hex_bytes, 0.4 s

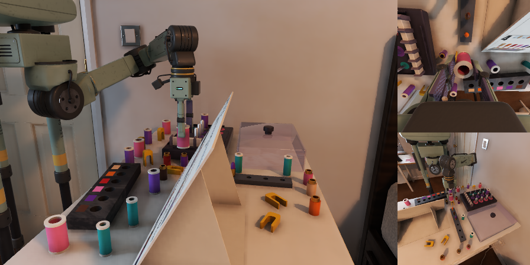R -45 231 824, -1 100 -1, -15 -1 -99, 35. Base. Camera 377, 0 28 96, 100 1 0

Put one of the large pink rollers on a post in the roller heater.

94334A7B17F17FB835C93800800800
